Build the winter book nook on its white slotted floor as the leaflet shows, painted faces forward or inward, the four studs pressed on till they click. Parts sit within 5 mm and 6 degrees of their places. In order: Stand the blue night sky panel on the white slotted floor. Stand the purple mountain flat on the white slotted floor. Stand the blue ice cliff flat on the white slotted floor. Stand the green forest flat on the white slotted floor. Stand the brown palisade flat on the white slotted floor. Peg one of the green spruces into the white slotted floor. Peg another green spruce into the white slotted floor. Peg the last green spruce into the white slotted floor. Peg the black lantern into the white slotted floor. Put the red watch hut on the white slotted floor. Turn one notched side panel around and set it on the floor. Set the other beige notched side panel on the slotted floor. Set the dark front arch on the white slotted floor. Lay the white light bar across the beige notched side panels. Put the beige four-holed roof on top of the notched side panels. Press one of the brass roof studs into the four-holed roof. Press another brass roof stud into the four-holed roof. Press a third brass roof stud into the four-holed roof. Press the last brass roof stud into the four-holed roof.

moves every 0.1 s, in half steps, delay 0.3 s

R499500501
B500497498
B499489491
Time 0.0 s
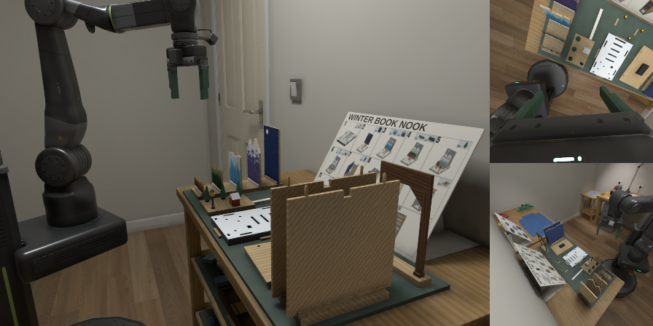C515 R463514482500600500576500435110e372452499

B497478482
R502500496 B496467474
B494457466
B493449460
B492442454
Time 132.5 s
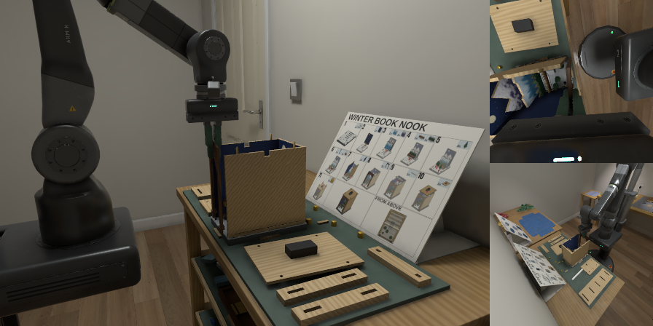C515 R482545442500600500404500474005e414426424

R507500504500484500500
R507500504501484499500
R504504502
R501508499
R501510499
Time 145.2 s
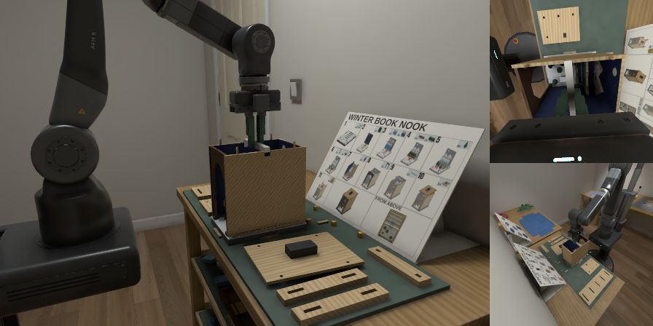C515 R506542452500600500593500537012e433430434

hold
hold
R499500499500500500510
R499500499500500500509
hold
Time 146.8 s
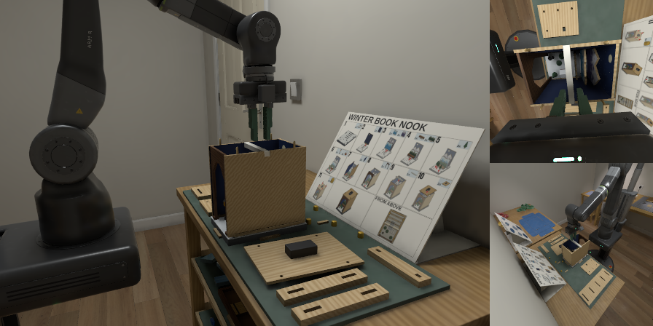C515 R510536444500600501593500537021e431429431

R539534419497502500540
R536550427499502499540
R530566439499504499540
R524580453499504499523
R518590464
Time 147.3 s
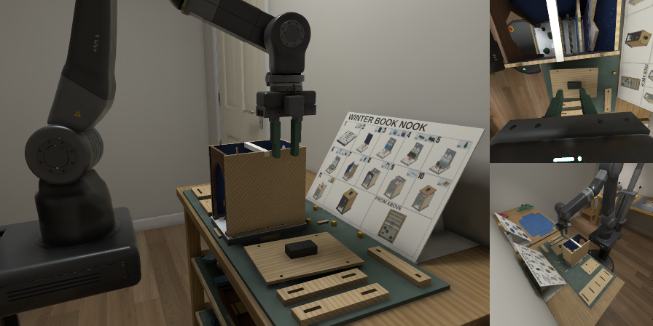C515 R521543421499600501594501535042e443432427

R512590475499502499500
R505586485499504501500
R502574493
R500560497
R499540499
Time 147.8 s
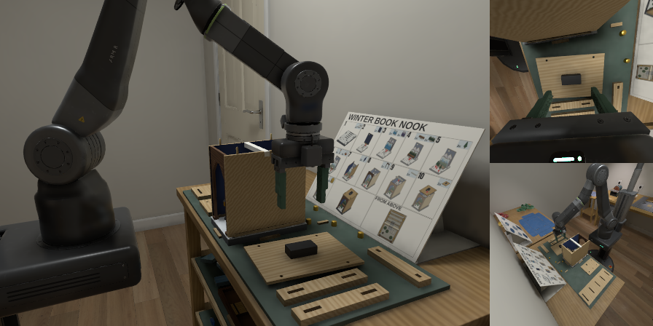C515 R527565411499600500595501532076e462440424

R497524500
R497512500
hold
hold
R499498501
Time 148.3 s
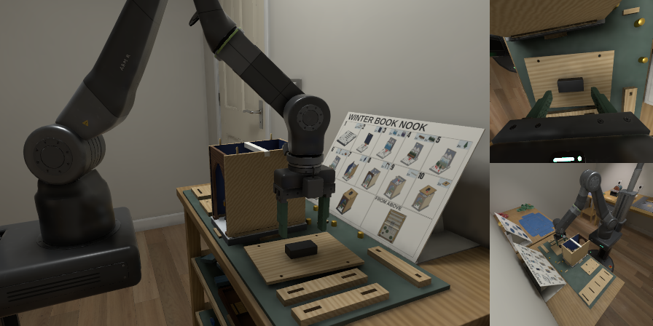C515 R528578410498600500595502531076e472447424

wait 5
R496498501
hold
hold
R499500501
R499510501500500497500
R496522501
R494536500
R496542501
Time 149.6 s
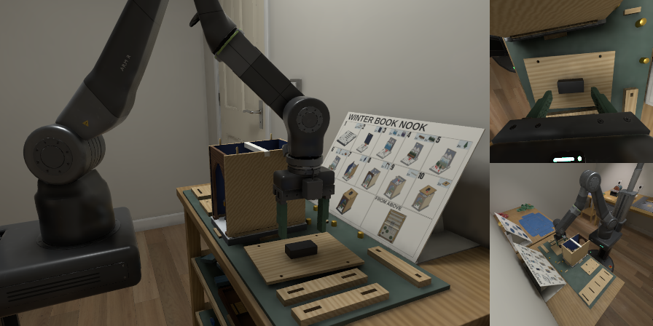C515 R528579410499600500595501531076e472447424

R496536501
R496522501
R497508500
hold
R497498500501500499460
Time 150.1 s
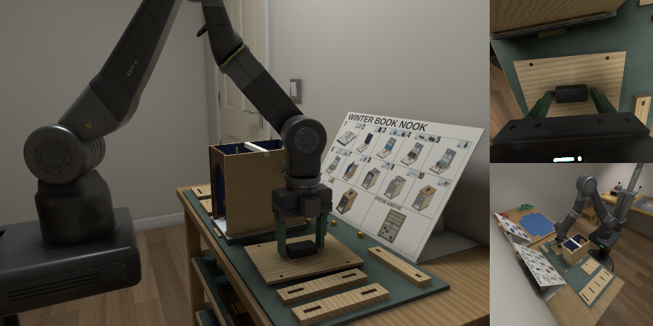C515 R527588410499600500595501531076e478452425

R497500500501500499460
R497500500500500500460
R499498501500500500460
R499498501499500499490
R497498500499500499490
